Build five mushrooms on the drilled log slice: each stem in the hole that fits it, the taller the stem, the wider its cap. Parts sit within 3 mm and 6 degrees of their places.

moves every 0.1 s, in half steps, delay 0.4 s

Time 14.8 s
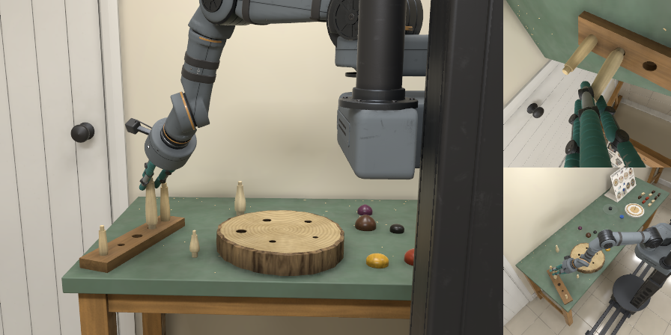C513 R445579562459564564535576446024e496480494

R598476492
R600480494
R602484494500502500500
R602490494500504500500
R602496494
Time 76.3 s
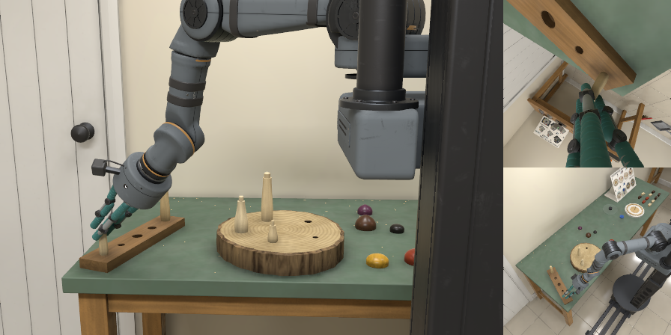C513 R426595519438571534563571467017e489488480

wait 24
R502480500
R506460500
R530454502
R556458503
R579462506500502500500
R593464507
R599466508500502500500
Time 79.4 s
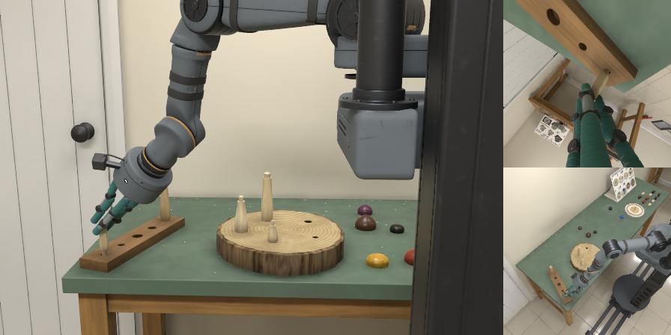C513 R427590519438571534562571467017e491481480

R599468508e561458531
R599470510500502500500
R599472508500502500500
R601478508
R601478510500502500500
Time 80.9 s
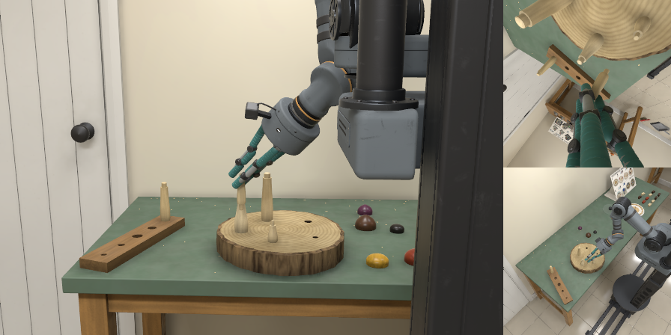C513 R502568523440570539560571464017e545458502

R579544506498502498500
R559552505
R536550503500502498500
R520540500
R510524499
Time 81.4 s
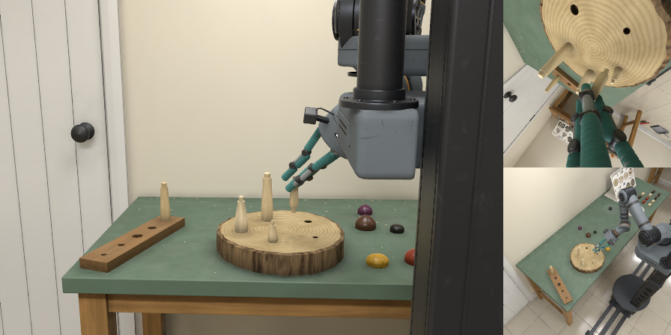C513 R529572525441570540560572464017e579463509

hold
Re456480447
Re456480447
hold
hold
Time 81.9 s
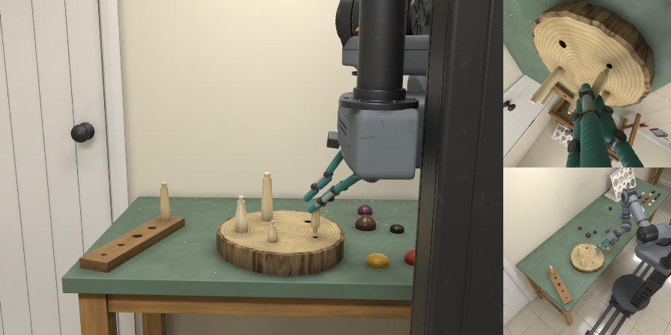C513 R538583526441570541560571463017e592475511

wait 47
R500502502
R498506502
R498508502
R500510500
R500510500
R500510500
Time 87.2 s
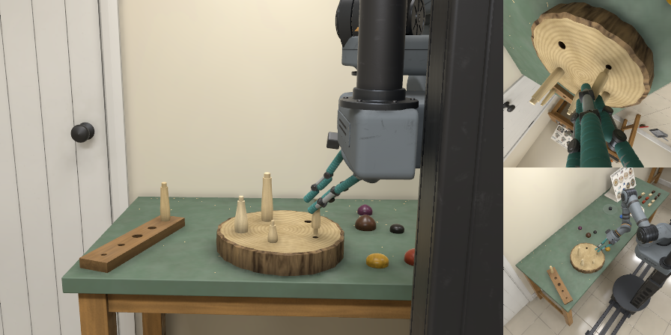C513 R538583526442570540560571463017e591475511

R500510500
R500512500
R500512500
R500512500
R502510500
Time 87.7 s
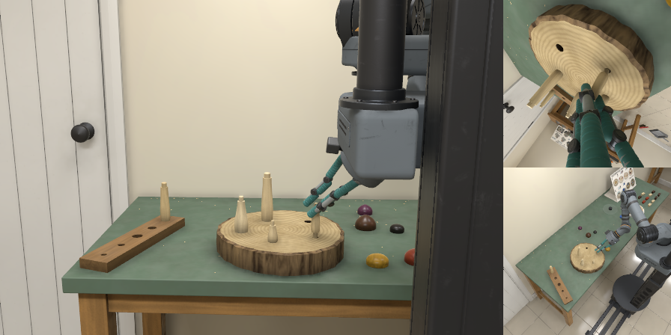C513 R538586526442570540560571463017e591478512

R500510500
R500508500
R500500500
hold
hold
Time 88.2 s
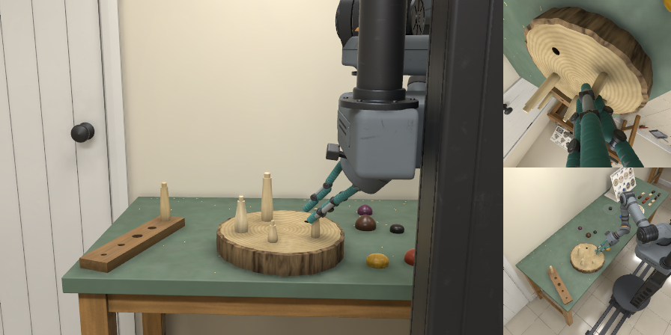C513 R538589526442570540560571463017e592481512

hold
hold
hold
hold
hold
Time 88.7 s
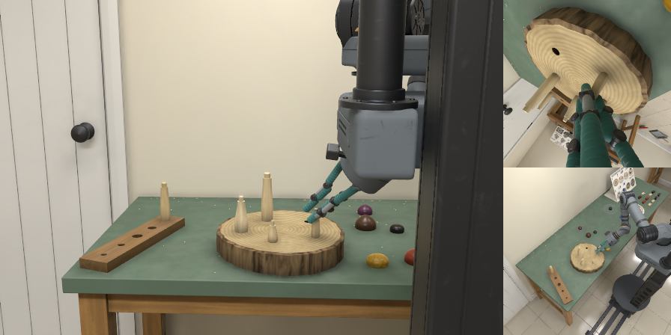C513 R538589526442571540560571463017e592481512

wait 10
R500500500500500500518
hold
hold
hold
hold
hold
hold
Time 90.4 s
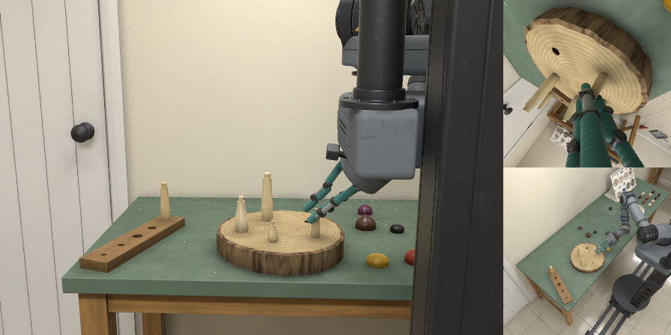C513 R538589526442571540560571463021e592481512

R500488500
R500468500
R512460497500502500500
R528468494498508500519e524462478
R554482498498514500500e536478455
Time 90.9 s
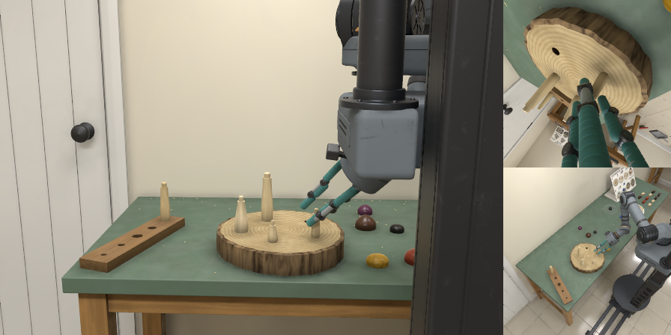C513 R538588526442570540560571463035e592480512

R579498504498522500500e554488449
R593514513496528500500e563502459
R598524526496532498500
R594532543496534498500
R587534553496536498500
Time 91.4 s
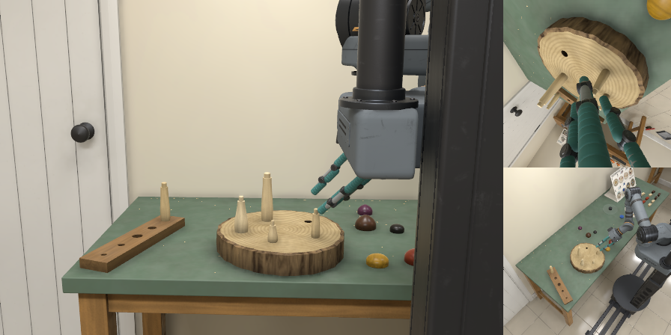C513 R547581525445571544557570457045e596472507

R577536562496536496500
R572536570496538496500
R563536579496538496500
R555536588496536496500
R545532585498532498500
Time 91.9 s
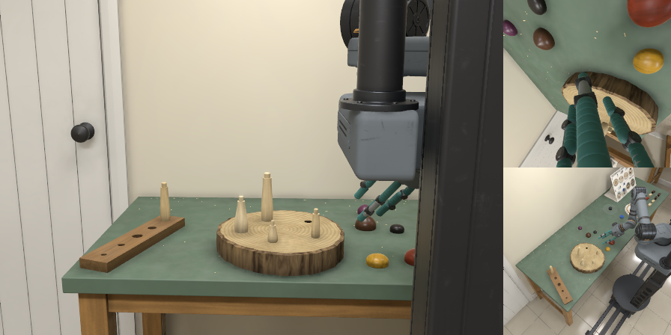C513 R571589535461573556541568439054e609476501

R538526577498528498500
R533520562498522496500
R530516546500516496500
R518510527
R507504511
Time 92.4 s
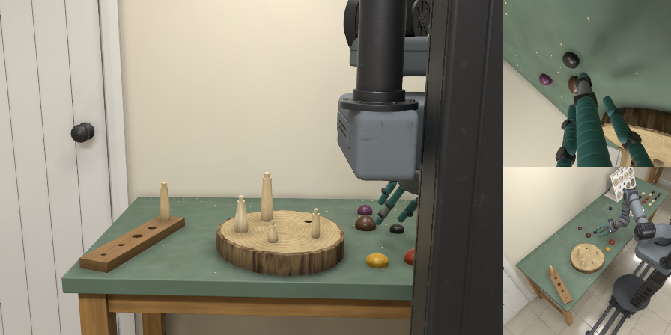C513 R587598556480576562521565427054e604482512

R500500502500502500500
Re493502491
hold
R500500500
hold
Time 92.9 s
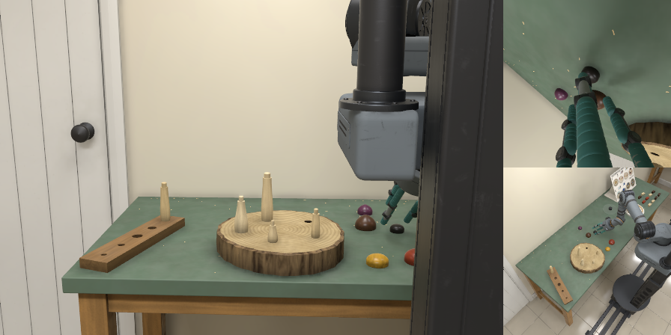C513 R592601564487577563515564425054e600485517

R504508506
R511518513
R513526517
R514526519
R507522515
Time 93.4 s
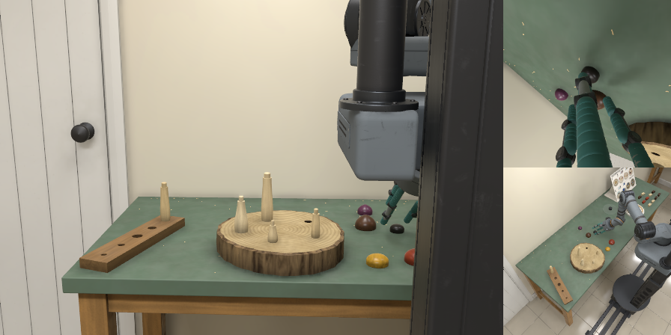C513 R592601564488577563514564425054e599485516

R503514510500500498460
R498508506500500498460
R498504504500500500460
R500502502500500500460
R500502500500500500460
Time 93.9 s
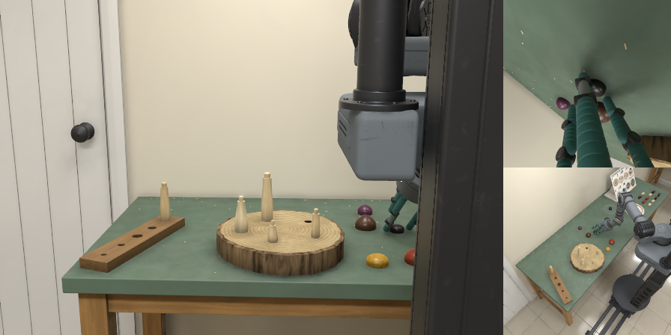C513 R595607569488577563514564425054e601491519

hold
hold
hold
hold
hold
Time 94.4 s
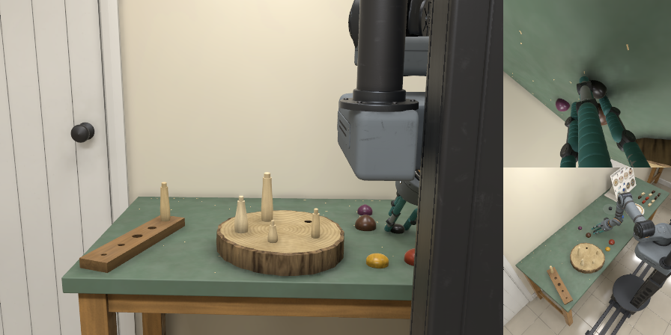C513 R595608569488577563515564425040e601492519

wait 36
R492484495500498500500
R481468488500496500500
R462456477500494500500
R441454465500492500500
R428452456500488500500e456452473
R424448454500486500500
R424448452500486500500
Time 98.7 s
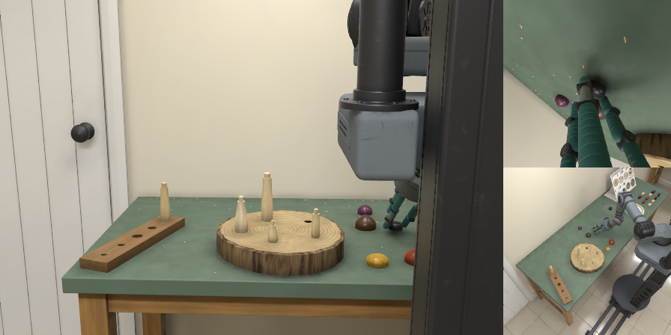C513 R593605568487577563516564425040e600489519

R424450452500486500500
R422450454500484500500
R420450454500482502500
R420452452500482502500
R420454450500484500500
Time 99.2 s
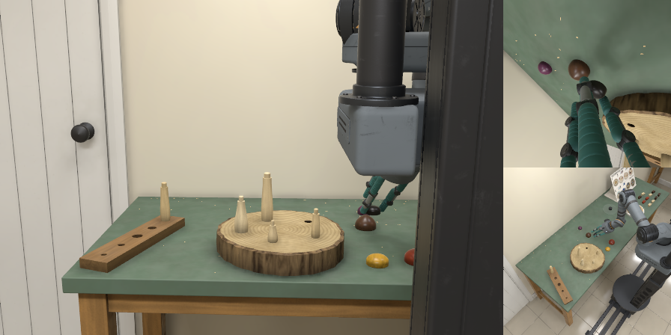C513 R575591557481577561523564427040e589475513

R418460450498484500500e437458465
R416466449500482500500e430464448
R413474447500484500500
R413482445500486502500e430484459
R413500447500486502500e431500469
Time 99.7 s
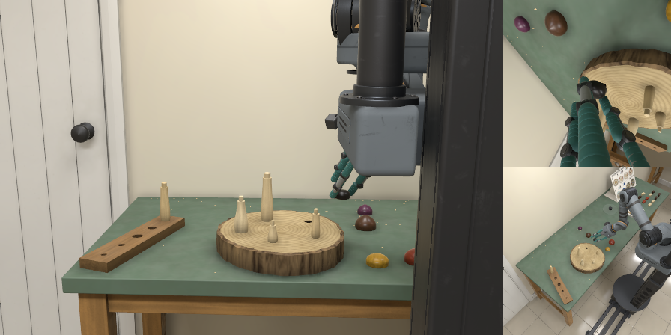C513 R554578544473577558534564431040e576462507

R418518448500486500500e432518481
R428532456500488500500e440534497
R441538465500490500500e448540504
R456536473498492500500
R470530480
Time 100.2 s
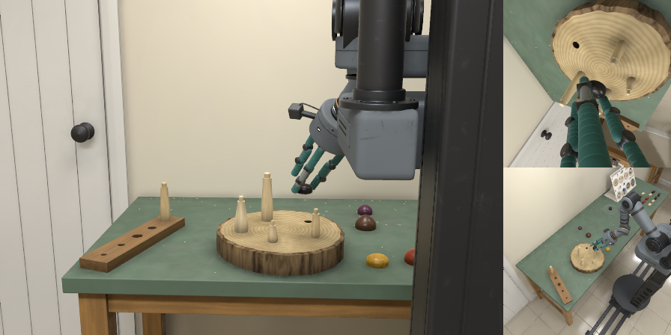C513 R530572530464577553543564436040e557457495

R485518489500498500500
hold
hold
hold
hold
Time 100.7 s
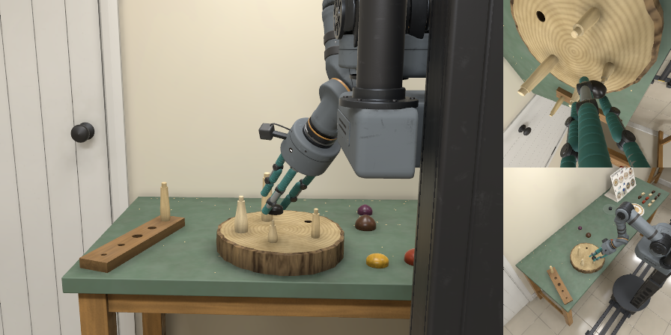C513 R516581521461577550548563440040e544466495

hold
hold
hold
hold
hold
hold
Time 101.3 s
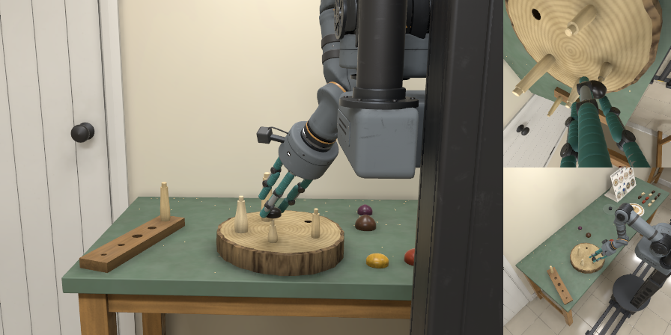C513 R515582521460577550549564440040e544467495

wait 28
R500502500
R500506500
R500508500
R500510500
R500510500
R500510500
R500510498
R500510498
R500508500
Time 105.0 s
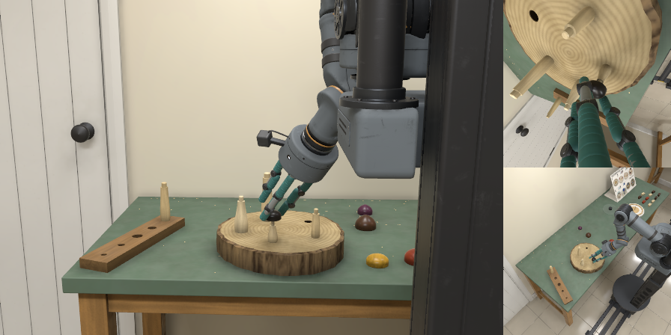C513 R515584521460577550549564440040e544469496

R500508502
R500510500e501514516
R500510500e500518520
R500500500
hold
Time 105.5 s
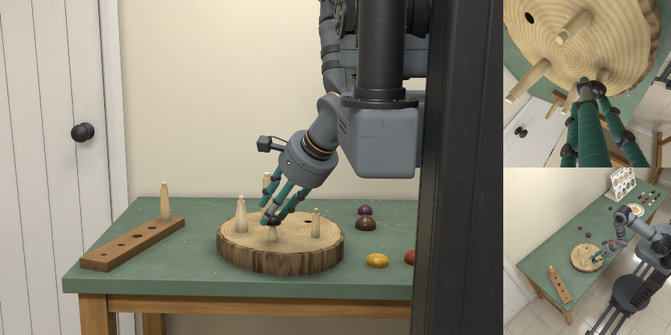C513 R515586520460577550549564440040e544472497

Re501498488
hold
hold
hold
hold
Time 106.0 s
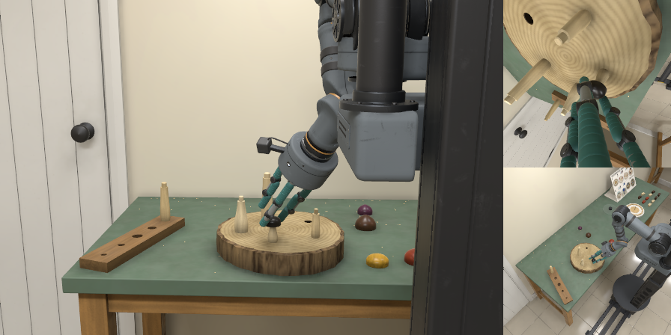C513 R515587521460577550549564440040e543473499

hold
hold
hold
hold
hold
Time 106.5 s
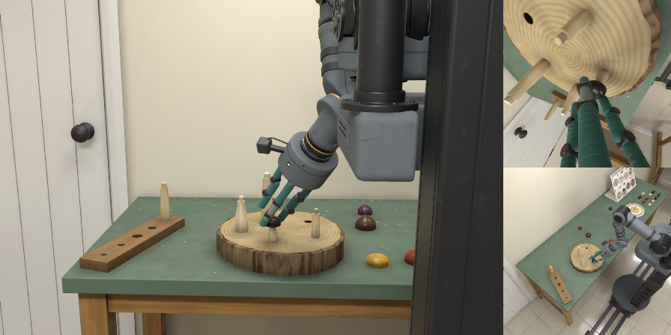C513 R515587521460577550549564440040e543473498

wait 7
R500500500500500500514
hold
hold
hold
hold
hold
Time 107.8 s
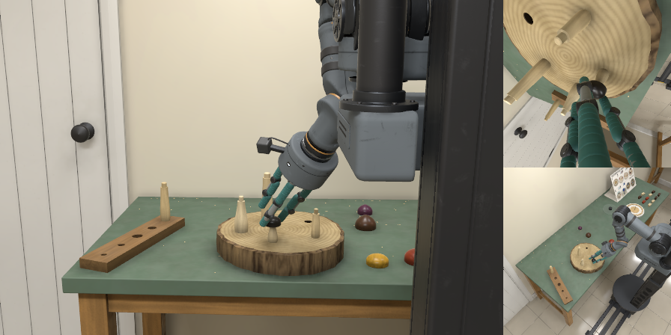C513 R515587521460577550549564440041e543473498

R502492498
R504476496
R515470487
R536478473500504500500
R561492465500506500528e572502492
R583504461500508500500e606520493
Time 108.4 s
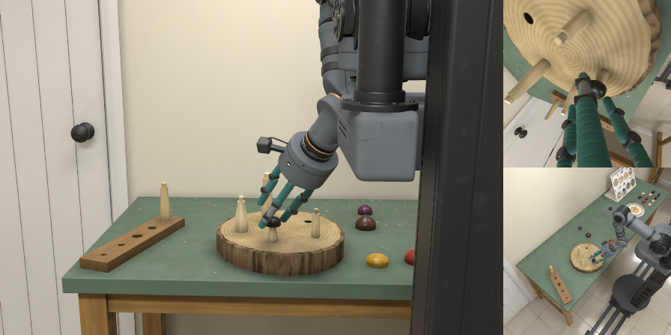C513 R515586520460577550549564440054e544472498

R594512466500508502500
R599520478500510502500
R602524494500510500500
R603526504498510500500e627516458
R602528516498510500500
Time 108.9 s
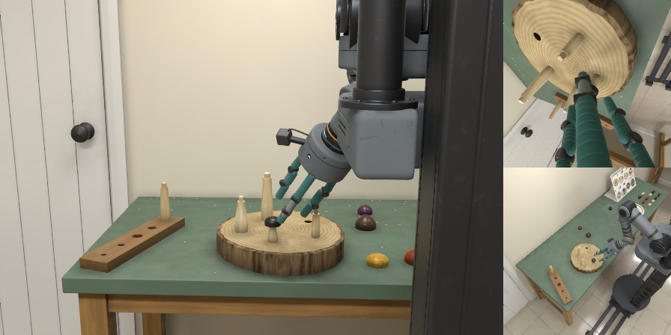C513 R530582512463577552546564438065e566472496

R598528526498512500500
R595528536498512500500
R592528545498510500500e562512499
R586526545500508498500e561518511
R578524542500508498500e553518516
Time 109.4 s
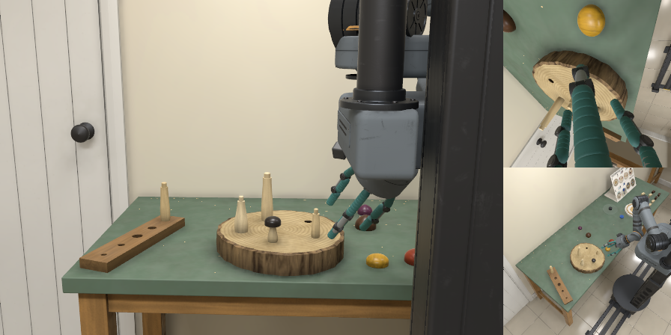C513 R554588512467576555540565435082e594478488

R563520531500508500500
R550514520
R533510509
R514504505500502498500
hold
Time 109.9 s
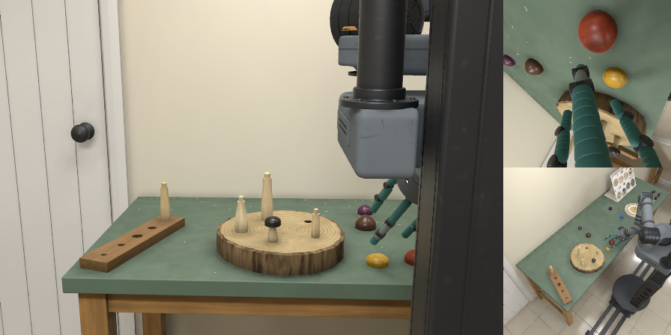C513 R578596522472577557534564431082e612482488

hold
R500500498
R512506495
R527514488
R535524485
